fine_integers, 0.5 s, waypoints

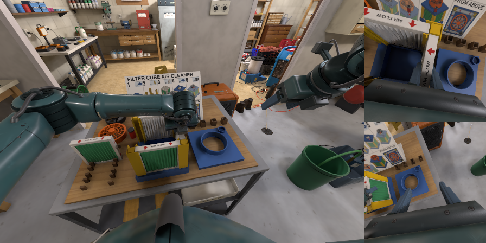R 420 -319 328, 55 -1 -83, -1 -100 1, 70. L 495 -17 173, 47 6 -88, 12 -99 0, 20. Base. Head -4 41. Camera 113 -6 550, 75 -5 -66, -7 -100 0
42039,-31876,32824,30002,-137,9003,6966,49468,-1717,17283,-30123,-1859,-7535,1966,0,0,0,-666,7204

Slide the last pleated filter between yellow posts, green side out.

42063,-31888,32780,30004,-139,8996,6966,49368,-1710,17083,-30123,-1859,-7535,3366,4,5,1,-669,7204
